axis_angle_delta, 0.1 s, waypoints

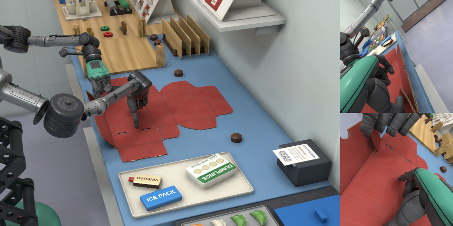R 545 -39 11, 1 1 -100, 10 100 1, 76, tips 15 -16 121, 15 106 124, 6 44 75, -10 40 66, -21 39 59. L 429 36 62, 1 -30 -95, -2 95 -30, 33, tips 14 -14 109, 15 -80 111, 6 -43 74, -10 -40 66, -21 -39 60. Base. Camera 236 -1527 975, 24 81 -53, 96 -29 -1

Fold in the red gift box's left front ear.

right position: -0.2 -0.4 -2.3; rotation: -0.59 0.78 -0.23 1.1; gripper: 6.1; thumb: -0.2 0.9 0.1; index: 0.2 -1.6 0.5; middle: 0.0 0.0 0.0; ring: -0.1 0.0 0.0; little: -0.1 0.0 0.0
left position: -0.8 -0.3 -0.9; rotation: -0.21 0.97 0.14 0.3; gripper: 3.4; thumb: 0.0 0.0 0.0; index: 0.0 0.0 0.0; middle: 0.0 0.0 0.0; little: 0.0 0.0 0.0
base: 0.0 0.0 0.0
